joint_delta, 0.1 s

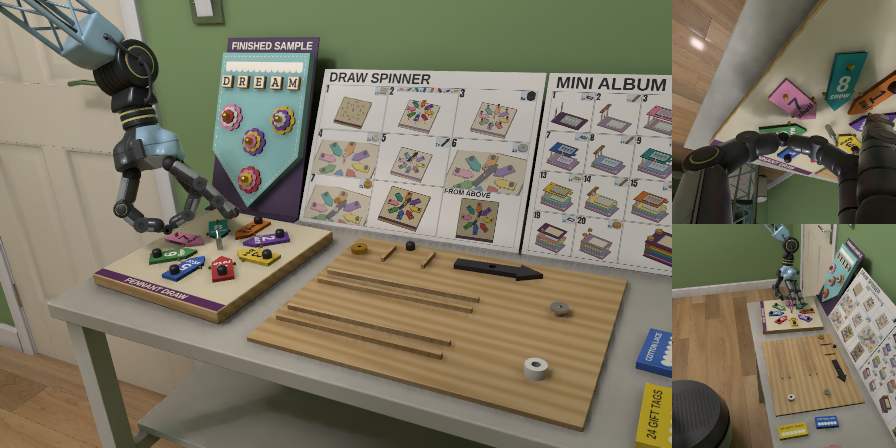R joints -39 87 -41 80 46 50 50, 692 82 65, -24 -27 -93, 47 -87 13, 8, tips 0 -18 158, 30 112 168, 0 14 160, -30 110 168. Torso joints 820. Camera -135 -589 495, 84 36 -40, 36 -93 -8

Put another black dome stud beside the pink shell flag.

R506492505515507485489492t500502499i500505496m500497499r500500500
